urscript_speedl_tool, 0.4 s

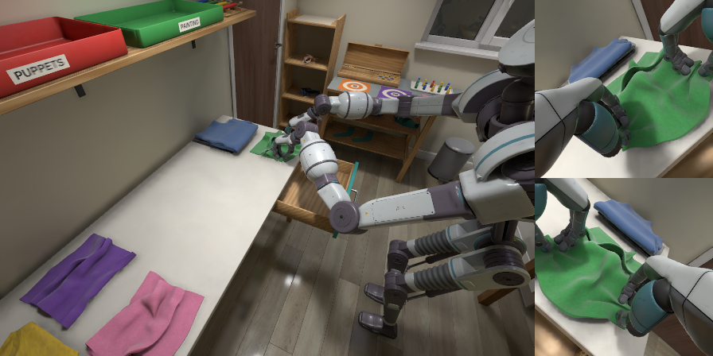R 193 829 1233, -1 100 0, -98 -1 21, 14, tips 22 44 150, 30 76 153, 6 82 153. L 115 828 1061, -1 100 2, 81 2 -59, 9, tips 23 -48 149, 30 -76 153, 6 -79 153. Base. Camera 1649, 3 68 73, 100 -4 0

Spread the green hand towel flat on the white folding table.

speedl(in_tool([0.000, 0.000, 0.000, 0.00, 0.00, 0.00]), a=5) # right
rq_move(173) # right
set_thumb([-0.003, -0.035, 0.005]) # right
set_index([0.000, 0.027, 0.002]) # right
set_middle([0.000, 0.019, 0.003]) # right
speedl(in_tool([0.002, -0.001, -0.001, 0.00, 0.00, 0.00]), a=5) # left
rq_move(173) # left
set_thumb([-0.003, 0.041, 0.005]) # left
set_index([0.000, -0.031, 0.004]) # left
set_middle([0.000, -0.024, 0.003]) # left
set_base([0.000, 0.000, 0.000])
